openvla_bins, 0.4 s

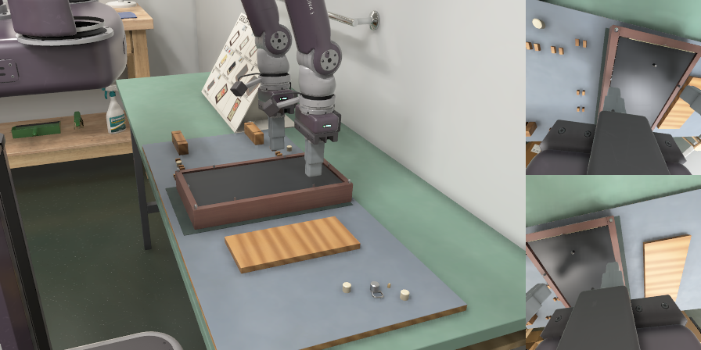R 100 -12 1012, 0 90 43, 33 41 -85, 0. L 31 -69 1133, 4 95 31, 33 28 -90, 0. Base. Camera 524, 0 -90 -44

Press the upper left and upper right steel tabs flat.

128 128 128 128 128 128 0 141 126 130 150 125 135 0 128 128 128
